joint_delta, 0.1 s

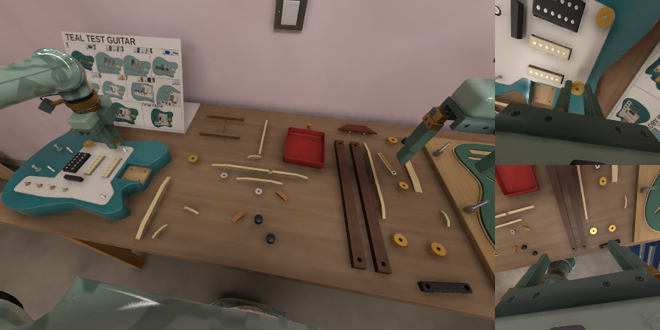R joints 115 61 -88 120 -117 126 -163, 393 -265 1120, 0 0 -100, 0 -100 0, 110. L joints 93 71 -94 87 119 -98 143, 478 474 950, 0 0 -100, 99 11 0, 22. Torso joints 331. Base. Head 10 52. Camera 143 13 1360, 61 11 -79, 17 -98 0

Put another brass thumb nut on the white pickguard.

L500497500502499501504478 B500500500 E500500
